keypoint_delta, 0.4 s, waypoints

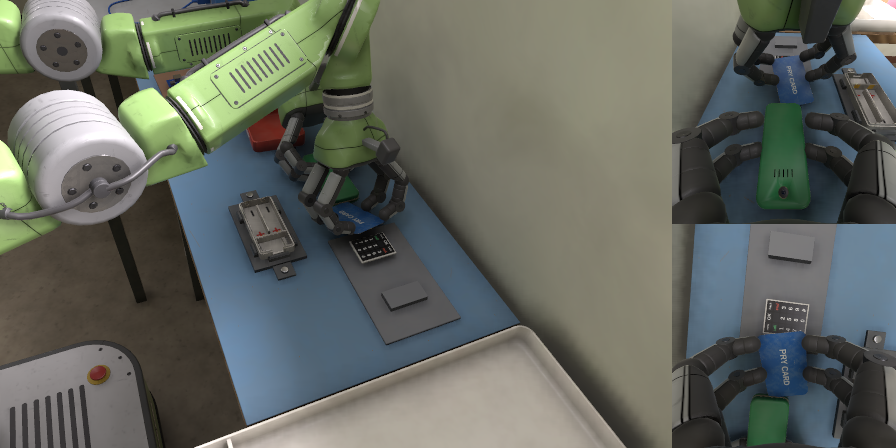R 56 493 498, 14 95 -29, -85 -3 -53, 39, tips 18 -30 131, 18 25 131, -18 27 131, -18 -27 131. L 22 494 596, 34 53 -77, -92 0 -40, 39, tips 18 27 131, 18 -27 131, -18 -29 131, -18 29 131. Base. Camera 513, 4 71 71, 100 -5 0

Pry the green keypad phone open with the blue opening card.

R485500530509476446533474463t500504498i500495497m500492498r500506498 L500502500495500498504500502i500500500m500518494r500482494 B500500500
